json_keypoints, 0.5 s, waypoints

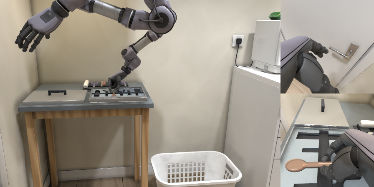R 180 -234 32, 1 47 -88, 99 -15 -7, 0, tips 15 36 124, 21 57 125, 5 45 65, -12 42 57, -27 39 52. L 370 293 369, 50 -42 -76, -49 -86 16, 96, tips 15 12 123, 26 -105 124, 5 -106 125, -16 -106 122, -40 -102 103. Base. Camera -90 1201 439, 8 -96 -28, -100 -8 1
{"right": {"points": [179.4, -290.3, 138.3, 170.0, -232.3, 33.2, 190.2, -235.3, 31.7], "thumb": [14.7, 35.5, 123.9], "index": [21.3, 57.1, 125.0], "middle": [5.0, 44.8, 64.9], "ring": [-11.7, 42.1, 57.5], "little": [-27.4, 38.7, 52.4]}, "left": {"points": [310.1, 344.1, 460.0, 341.5, 243.4, 378.6, 398.4, 342.8, 360.2], "thumb": [15.0, 12.0, 123.1], "index": [25.9, -105.5, 124.4], "middle": [5.0, -106.2, 125.3], "ring": [-16.1, -106.4, 121.7], "little": [-39.7, -102.0, 103.2]}, "base": [0.0, 0.0, 0.000]}

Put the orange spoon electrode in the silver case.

{"right": {"points": [181.4, -294.3, 128.7, 171.0, -232.3, 25.9, 190.7, -235.2, 24.2], "thumb": [17.6, 41.5, 121.9], "index": [21.3, 51.3, 123.1], "middle": [5.0, 44.8, 64.8], "ring": [-11.4, 41.3, 58.0], "little": [-27.4, 39.5, 52.4]}, "left": {"points": [310.1, 344.2, 460.1, 341.6, 243.5, 378.6, 398.5, 342.9, 360.3], "index": [25.9, -105.4, 124.4]}, "base": [-0.1, 0.0, 0.000]}
